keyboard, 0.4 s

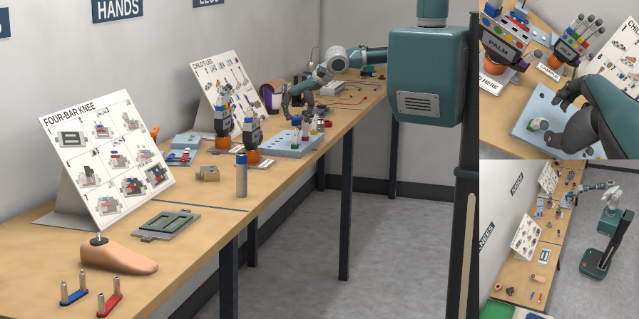R 184 500 2347, -7 100 2, -92 -7 38, 42, tips 15 18 125, 24 75 126, 7 76 125, -10 40 66, -21 39 59. Base. Camera 1408, 0 26 96, 100 0 0

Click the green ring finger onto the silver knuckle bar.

> a1 f43 x13 thumb 0 9 0 index -1 -10 0 middle 0 -9 0
